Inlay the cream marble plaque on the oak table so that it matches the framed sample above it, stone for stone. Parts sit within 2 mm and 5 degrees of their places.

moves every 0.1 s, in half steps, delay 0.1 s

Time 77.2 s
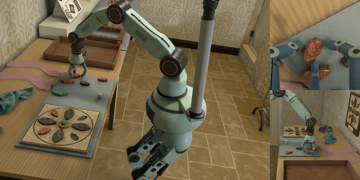C532 R434719631500600500546500411053t500465646i530517646m471517646e493603597

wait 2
Rt500511500i490495500m509495500
hold
Rt500510500i494497500
Rt500502499i496498498m504498499
Rt500505497i492495496m508495496
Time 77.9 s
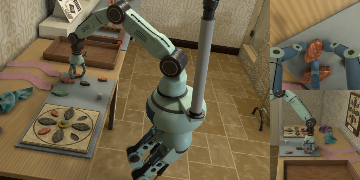C532 R434719631500600500546500411036t500474646i522513647m477514646e493603597

Rt500509496i487492494m513492494
R500494500i489493495
R500482500i493494497m507494497
R501464496i495494498m503494498
R502450490500498500500i496494498
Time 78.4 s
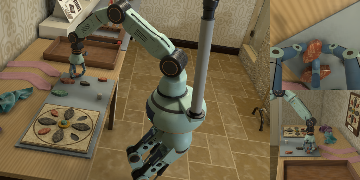C532 R435717631500600500546500411030t500473646i518512645m483512644e495600596

R509444469500496500500m502493498
R517454438500494500500t500510497i495493497m504493498
R522470415500494500500t500512496i494492496m505492497
R525486403500494500500t500513495i492490495m507491496
R527496401500494500500t500514494m508490495
